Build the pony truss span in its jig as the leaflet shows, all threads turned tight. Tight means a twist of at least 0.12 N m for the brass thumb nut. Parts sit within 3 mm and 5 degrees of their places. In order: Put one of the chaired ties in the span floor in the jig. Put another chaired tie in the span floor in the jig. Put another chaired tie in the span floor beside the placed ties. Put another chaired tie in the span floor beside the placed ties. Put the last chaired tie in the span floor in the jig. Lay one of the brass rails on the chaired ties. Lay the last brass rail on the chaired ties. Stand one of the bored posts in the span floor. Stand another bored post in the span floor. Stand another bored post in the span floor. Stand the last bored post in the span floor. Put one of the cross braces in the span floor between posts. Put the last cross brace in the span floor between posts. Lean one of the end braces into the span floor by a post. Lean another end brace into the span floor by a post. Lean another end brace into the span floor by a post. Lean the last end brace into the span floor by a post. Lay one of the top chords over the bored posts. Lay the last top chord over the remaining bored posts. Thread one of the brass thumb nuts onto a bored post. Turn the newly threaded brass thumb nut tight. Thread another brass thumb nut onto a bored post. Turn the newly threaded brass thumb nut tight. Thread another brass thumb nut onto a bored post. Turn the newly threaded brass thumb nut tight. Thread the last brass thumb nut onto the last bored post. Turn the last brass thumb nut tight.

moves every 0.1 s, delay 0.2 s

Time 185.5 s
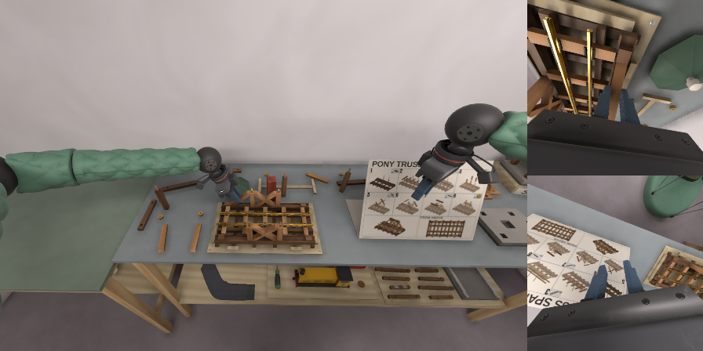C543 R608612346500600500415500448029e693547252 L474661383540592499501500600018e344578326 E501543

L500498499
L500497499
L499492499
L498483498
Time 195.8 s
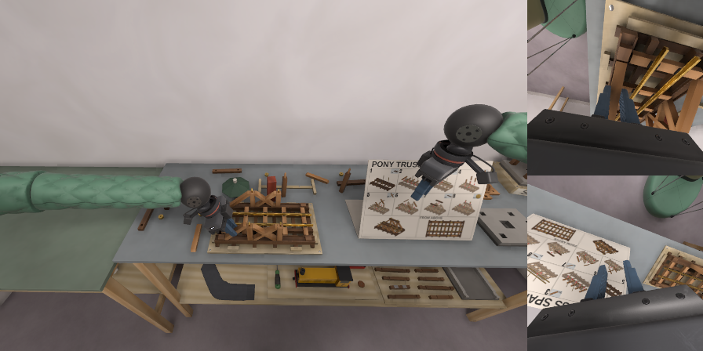C543 R608612346500600500415500448029e693547253 L474660346543590499501501600017e333579313 E501543

L499501499500500504500
L499501499
hold
L498500499
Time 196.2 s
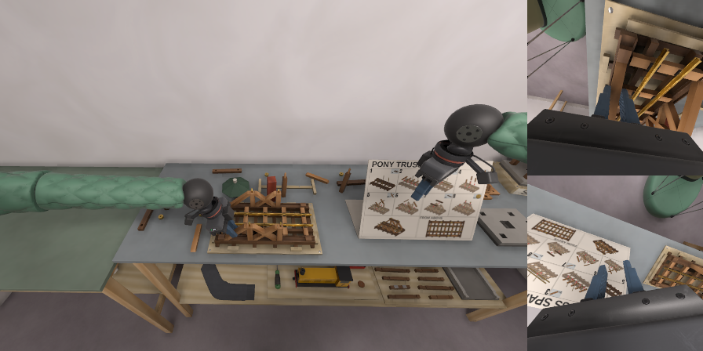C543 R608612346500600500415500448029e693547252 L474661346539592499501500600017e334579315 E501543

hold
L498500499500500500513
hold
hold
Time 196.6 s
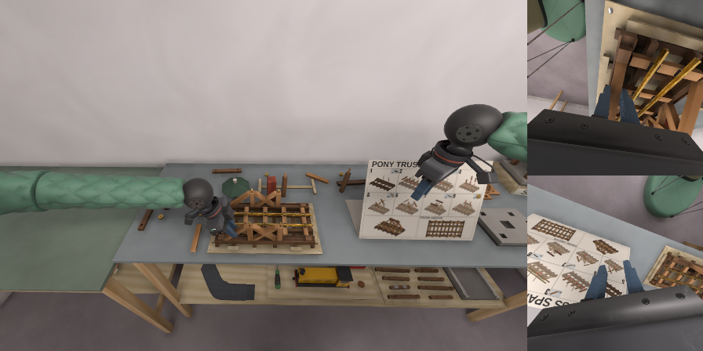C543 R608612346500600500415500448029e693547253 L474661346540592499501500600017e334579315 E501543

hold
hold
hold
L499495498
L499489499
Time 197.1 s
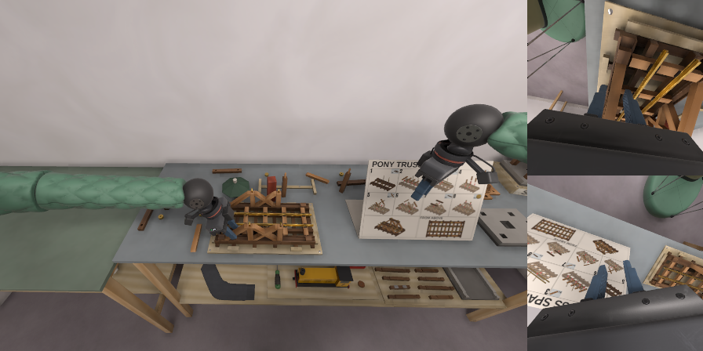C543 R608612346500600500415500448029e693547252 L474661346539592499501500600030e334579315 E501543

L498480499500501500500
L496470499500504500500e497484501
L492469500500509500506e496481500
L487476500500515500500e495482498
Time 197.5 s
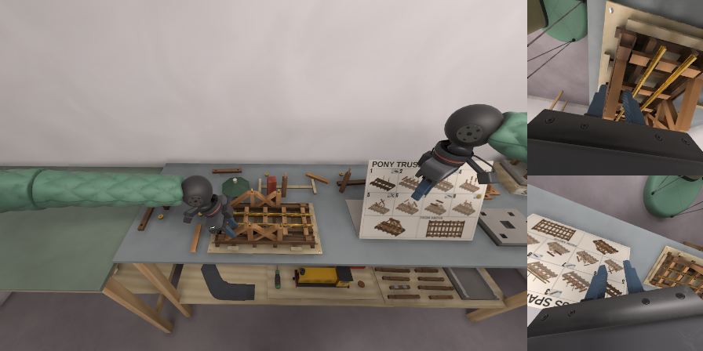C543 R608612346500600500415500448029e693547252 L474656345539592499502500600030e333576314 E501543

L484485500500518500500
L484490500500519499500
L484494500500518500500
L483495501500518500500
